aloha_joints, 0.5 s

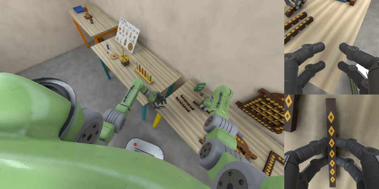R joints 16 29 21 29 30 -94 34, 592 -338 19, 2 3 -100, 92 -39 0, 6, tips 19 -10 145, 18 12 146, -18 11 146, -18 -11 146. L joints -1 -18 63 35 89 -106 22, 450 -13 104, -7 -82 -57, -100 9 0, 23, tips 18 20 147, 18 -19 146, -18 -19 146, -18 19 147. Torso joints 749. Base. Camera 96 22 836, 46 17 -87, 35 -94 0
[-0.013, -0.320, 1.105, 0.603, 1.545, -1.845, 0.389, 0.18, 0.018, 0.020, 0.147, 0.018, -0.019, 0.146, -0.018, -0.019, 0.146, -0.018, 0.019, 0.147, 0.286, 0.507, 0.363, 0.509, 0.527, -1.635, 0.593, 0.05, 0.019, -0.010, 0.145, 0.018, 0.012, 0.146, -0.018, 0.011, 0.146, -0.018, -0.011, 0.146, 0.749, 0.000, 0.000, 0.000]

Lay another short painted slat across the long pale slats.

[-0.014, -0.319, 1.105, 0.603, 1.544, -1.845, 0.390, 0.18, 0.018, 0.019, 0.147, 0.018, -0.018, 0.146, -0.018, -0.018, 0.146, -0.018, 0.019, 0.147, 0.349, 0.224, 0.741, 0.654, 0.676, -1.955, 0.864, 0.00, 0.019, 0.016, 0.129, 0.018, -0.027, 0.119, -0.018, -0.030, 0.118, -0.018, 0.030, 0.117, 0.749, 0.000, 0.000, 0.000]
